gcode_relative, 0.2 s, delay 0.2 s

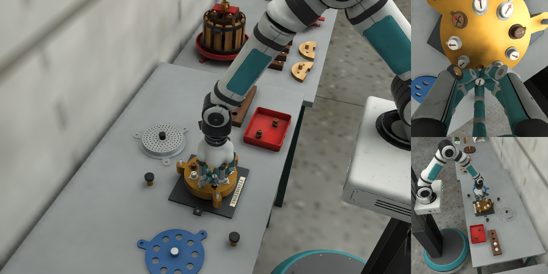R 499 138 104, 0 0 -100, -98 18 0, 11, tips 0 -14 146, 14 -5 146, 8 11 145, -8 10 146, -13 -4 146. Base. Camera 230 870 1010, 27 -67 -69, -92 -39 2

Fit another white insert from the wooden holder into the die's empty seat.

G91 G1 X0.0 Y0.0 Z0.0 A0.0 B0.0 C0.0 S0.0
